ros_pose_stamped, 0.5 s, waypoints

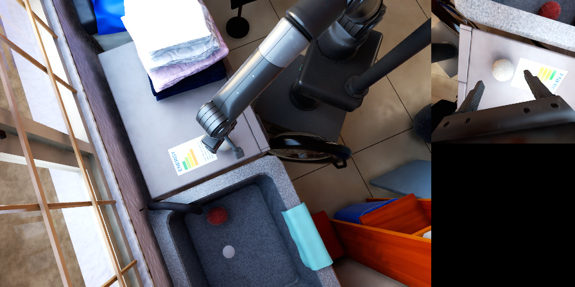R 319 550 938, -11 -3 -99, 26 97 -5, 88. Camera 271 725 1815, 7 -17 -98, -93 -37 0
pose: {position: {x: 0.3189, y: 0.5495, z: 0.9379}, orientation: {x: -0.130, y: -0.990, z: 0.020, w: 0.051}}
gripper: {position: 0.0875}

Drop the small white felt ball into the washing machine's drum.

pose: {position: {x: 0.3124, y: 0.5475, z: 0.8669}, orientation: {x: -0.136, y: -0.990, z: 0.008, w: 0.033}}
gripper: {position: 0.0505}
